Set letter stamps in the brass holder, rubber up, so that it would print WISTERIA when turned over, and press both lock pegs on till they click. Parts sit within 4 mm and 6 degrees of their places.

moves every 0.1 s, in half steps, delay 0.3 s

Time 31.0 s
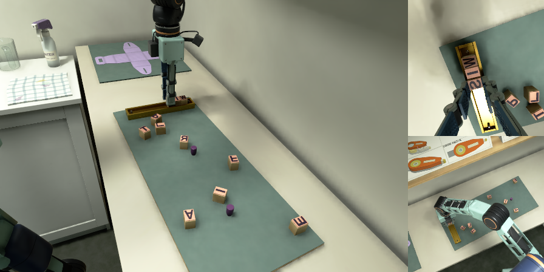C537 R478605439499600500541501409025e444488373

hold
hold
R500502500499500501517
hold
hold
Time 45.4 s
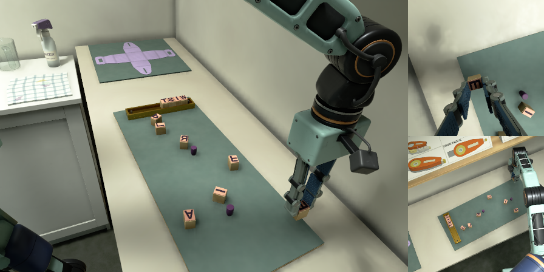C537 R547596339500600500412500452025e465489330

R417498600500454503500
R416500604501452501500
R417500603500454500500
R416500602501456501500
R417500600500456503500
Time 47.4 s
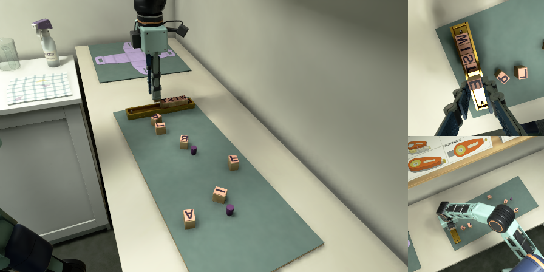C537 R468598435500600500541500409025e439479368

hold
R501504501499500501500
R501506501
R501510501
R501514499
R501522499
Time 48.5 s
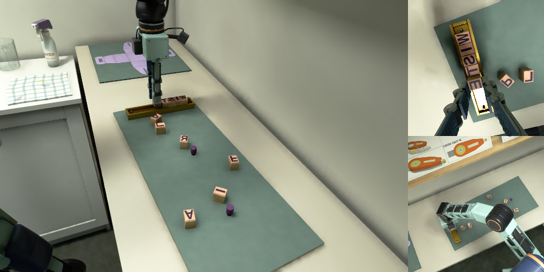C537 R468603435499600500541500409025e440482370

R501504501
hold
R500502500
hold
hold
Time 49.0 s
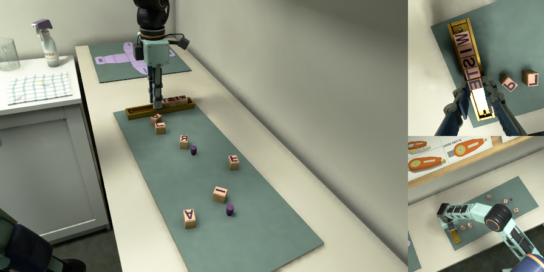C537 R468606435499600500541500409025e441483371

R500500500
R500500500499500501517
hold
R500500500500500500500
hold
R500498500
R500492500
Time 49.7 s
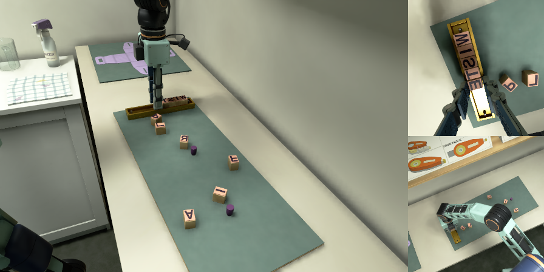C537 R468606435498600499541500409039e441483371

R500486500
R501476499
R505468491500504500500
R518466471500510500500
R531470447500516500500
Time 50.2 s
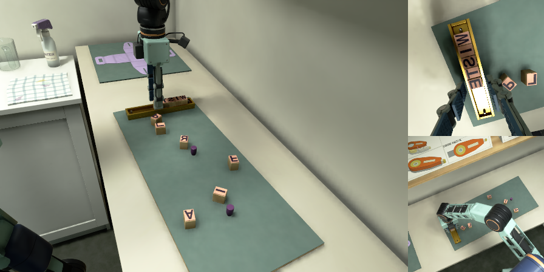C537 R468604435498600499541500409042e441482370

R545478422500524500500
R552488405500532500500
R559498394500534500500
R559504394499534499500
R554512406499530499500
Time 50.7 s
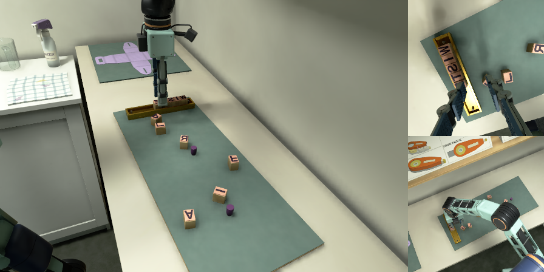C537 R476596422499600500527500404042e440474359

R543518421499526499500
R529516449499516499500
R515510474500508500500
R505504491
hold
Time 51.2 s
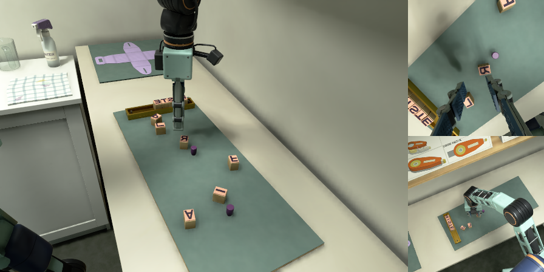C537 R490599397500600500499500400042e443471350

hold
R497506500499502499500
R499512499
R497520500
R499524499
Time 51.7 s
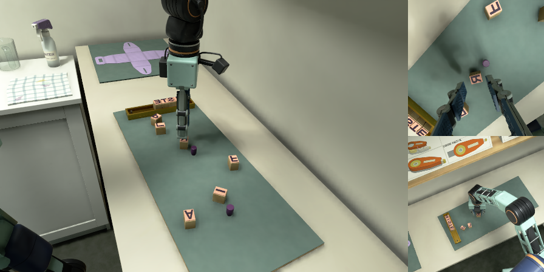C537 R491600395500600500497500400042e444472350

R499526499
R500524500
R500518500
R501508501
R500504500
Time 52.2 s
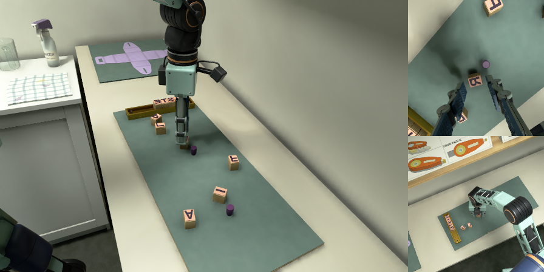C537 R491606395500600500496500400042e446474352

hold
hold
R500498500500500500460
R500498500500500500460
R500500500500500500460
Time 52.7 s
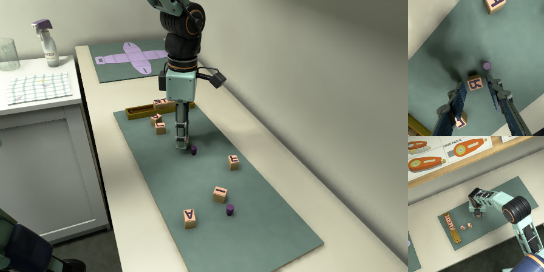C537 R491608395500600500496500400042e446475352

R500500500500500500466
hold
hold
hold
hold
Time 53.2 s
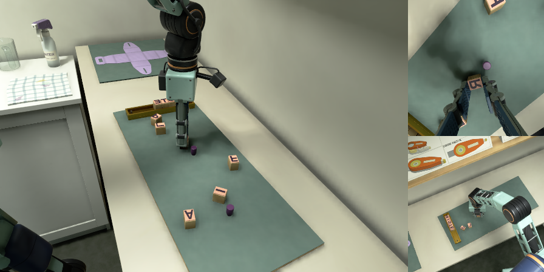C537 R491608395500600500496500400025e446475352

R500494500e502498491
R500484500
R500472500
R497462503
R495458509500498500500
R487458518500494500500
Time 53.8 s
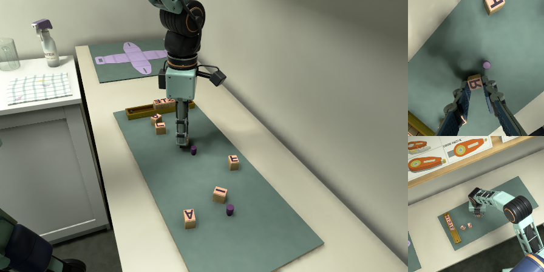C537 R491605395500600500496500400025e445473350

R470464540499486501500
R456472562499478501500
R444484579500474500500
R436494588500470500500
R435502589500468500500
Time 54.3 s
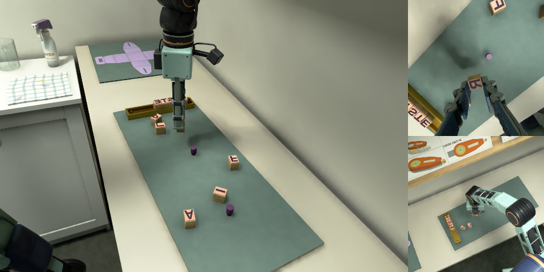C537 R486595401500600500504500400025e440469351

R436508588500470500500
R441514579501472501500
R450518568501476501500
R467516546503484500500
R483510522503492500500
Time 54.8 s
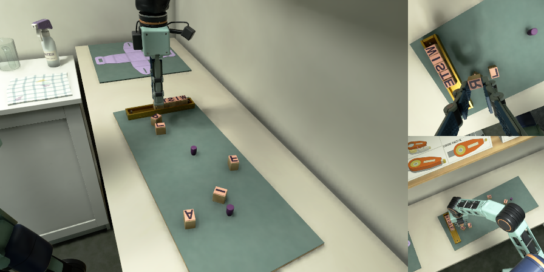C537 R469594424500600499531499405025e436473363

R495504506
R499500501500500500500
R500500500
hold
hold
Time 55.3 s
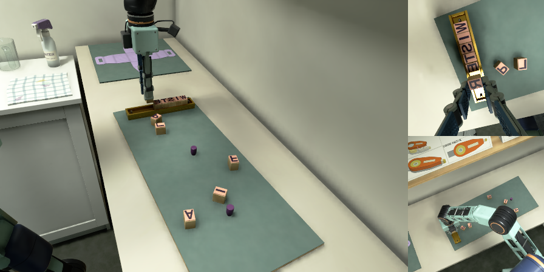C537 R463597433500600500541500409025e436476367

hold
R503502500
R503506500
R503512500
R501516501
R501520501
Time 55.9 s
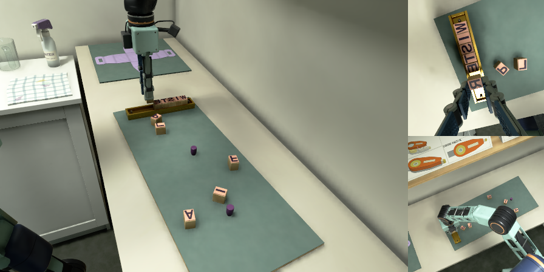C537 R463598433500600500541500409025e436476367

R500524500
R500524500
R501518501
R503512500
R503508500
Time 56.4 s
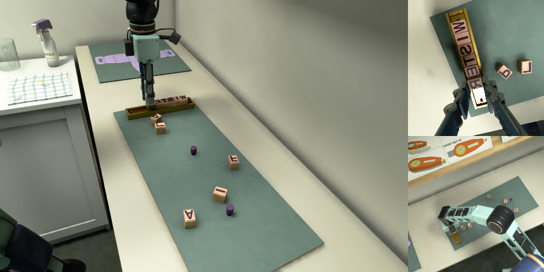C537 R463604433500600500541500409025e437479369

hold
R501502501499500501500
hold
R500502500
hold
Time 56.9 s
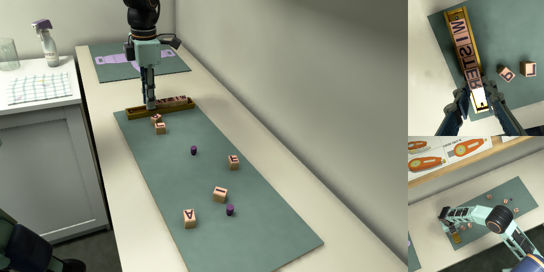C537 R464606433500600500541500409025e438480370

hold
R500500500500500500517
hold
hold
R500500500
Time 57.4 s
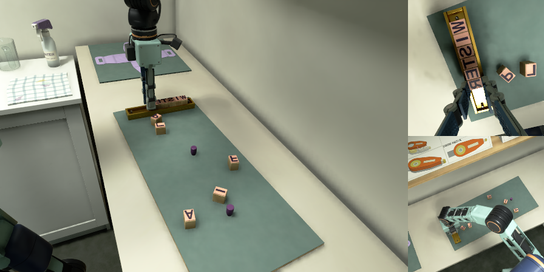C537 R464606433500600500541500409026e438480370

hold
hold
R500496500
R500490500
R501480499
R504470493500498500500
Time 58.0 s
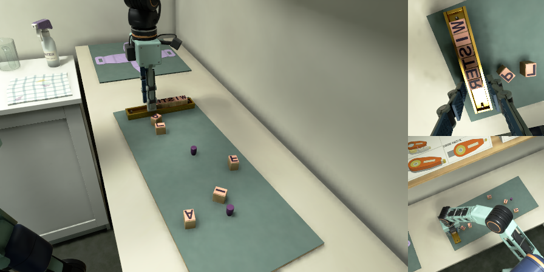C537 R464605433500600500541500409042e438480370

R515466474500492500500
R531464447500486500500
R547470419500478500500
R559480400500470500500
R564492391499468501500e528482423
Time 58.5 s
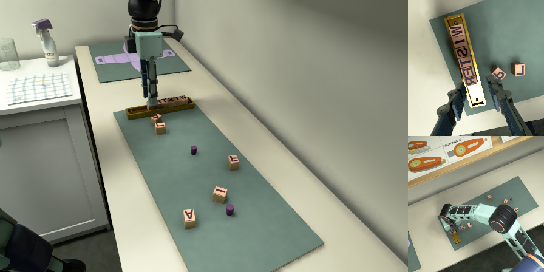C537 R467598427500600500546500411042e438475363

R568496387499468501500
R568500387499466501500
R567500385500466500500
R568500384500466500500
R568500384500466500500
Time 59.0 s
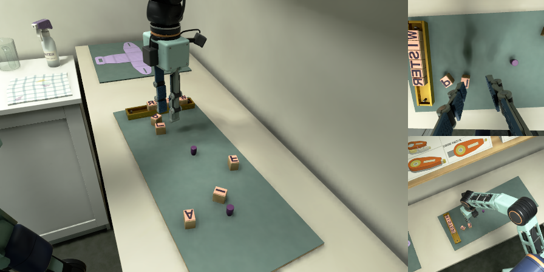C537 R485595398500600500570500428042e444469343

R565502387499468501500
R567508385497468500500
R561514394499468499500
R557520406499472499500
R540520431500480500500
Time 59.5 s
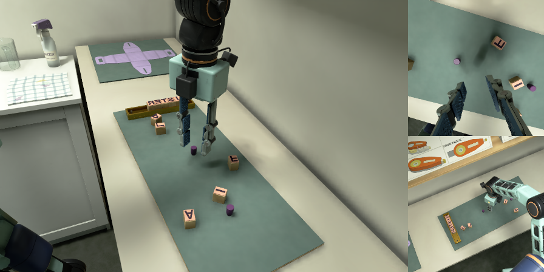C537 R503595367499600500588501453042e449470325

R526514459499488499500
R510508482499494499500
hold
hold
hold
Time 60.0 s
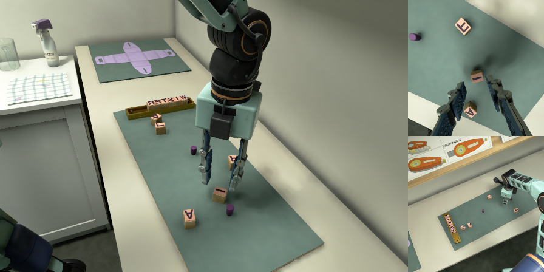C537 R513599351500600500595500469042e454474316

R500504500
R503512500
R503520500
R503524500
R500526500
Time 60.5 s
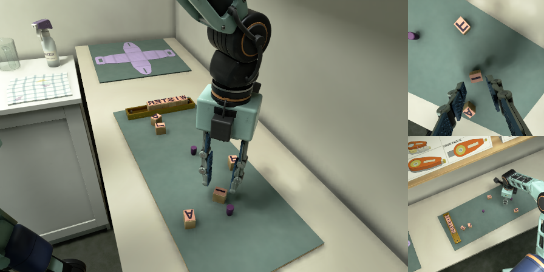C537 R513601351500600500595500469042e454475316

R500524500
R500518500
R500510500
R500504500
hold
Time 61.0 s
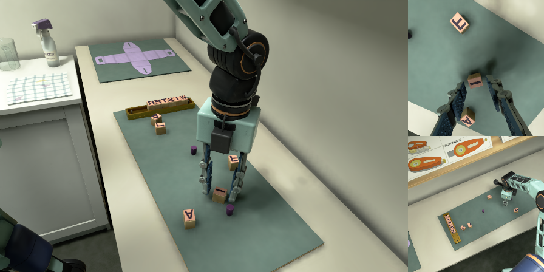C537 R513607351500600500595500469042e457478317

hold
R500500500501502499460
R500500500501502499460
R500500500500500500460
R500500500500500500465
hold
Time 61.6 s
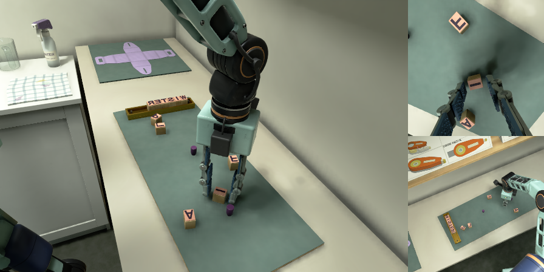C537 R513608351500600500595500468039e457478317

hold
hold
hold
R500492500
R500482500
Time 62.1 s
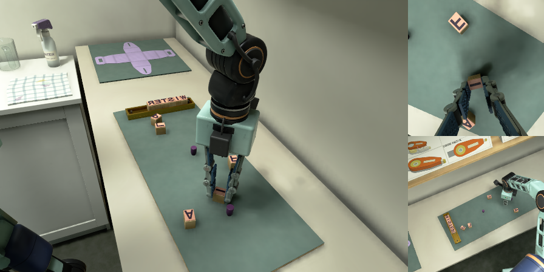C537 R513608351500600500595500468025e457478317

R500470500
R499462501e487484491
R494458510499502501500e483482495
R484458524499506501500
R466462550500514500500
R449468575500522500500
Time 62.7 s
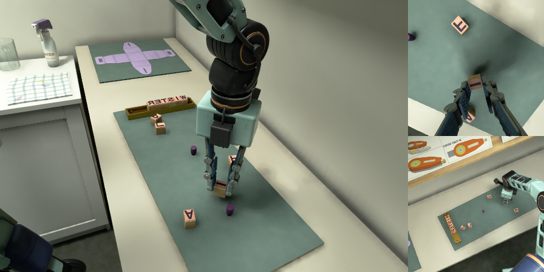C537 R513602351501600500595500468025e455475315

R438480592500528500500
R431490602500530500500
R429498608500532500500
R430500606501532501500
R427502607501532501500
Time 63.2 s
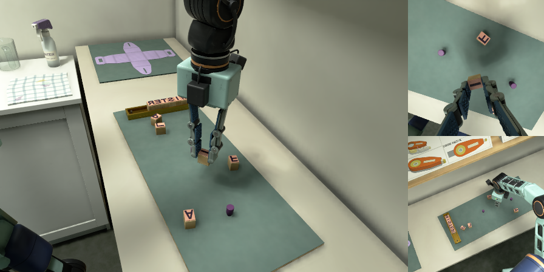C537 R500592369501600500587499451025e446467327

R429500605500530500500
R429500608500532500500
R429500608501532501500
R427504607501532501500
R430512604503532500500
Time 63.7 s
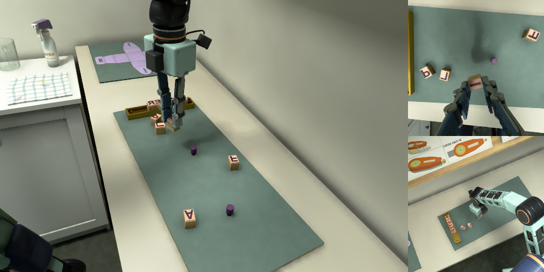C537 R481592398501600499569499428025e440467345

R438518595501528499500
R447522578501524499500
R464518553503516500500
R482512527501508501500
R495504509
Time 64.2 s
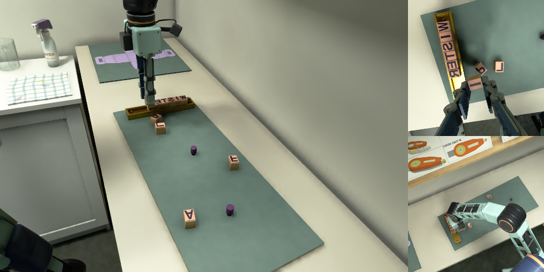C537 R462595425500600499546499411025e434472363

hold
hold
hold
R500502500
R500506500
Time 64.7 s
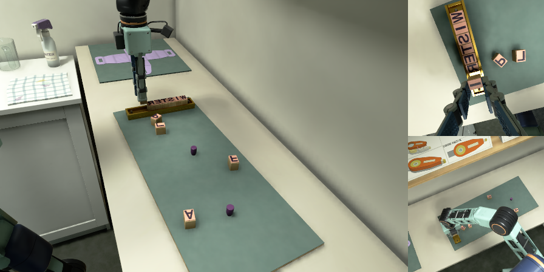C537 R459597431500600500540500409025e434474366

R500512500
R500516500
R500522500
R501524499
R503524500
